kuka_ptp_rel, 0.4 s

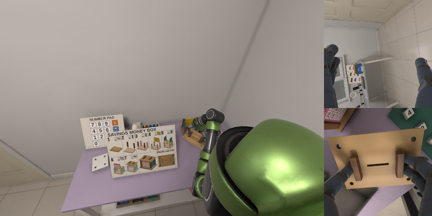R joints 54 13 112 39 -107 126, 397 -543 147, -1 0 -100, -95 -31 1, 83, tips 0 -51 145, 12 49 146, -12 49 146. L joints 36 -7 135 0 -104 0, 447 487 201, 73 53 -44, -36 -26 -90, 126, tips 0 75 145, 12 -74 147, -12 -74 147. Torso joints 578. Base. Head -35 40. Camera 102 -50 834, 63 -44 -64, -57 -82 0

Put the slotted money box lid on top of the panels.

R: PTP_REL {A1 -2.24, A2 14.40, A3 -21.11, A4 0.68, A5 -2.35, A6 -26.47}
R: GRIP(68.1)
L: PTP_REL {A1 0.00, A2 -0.04, A3 0.06, A4 0.00, A5 -0.01, A6 0.00}
